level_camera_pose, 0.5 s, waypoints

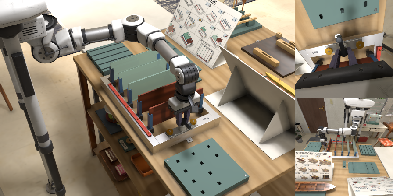R 131 898 912, 0 100 0, -86 0 -50, 23. Base. Camera 992, 0 65 76, 100 0 0
R533725478500600500414500450023 B500500500

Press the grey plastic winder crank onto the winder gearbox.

R533725478500600500414500450034
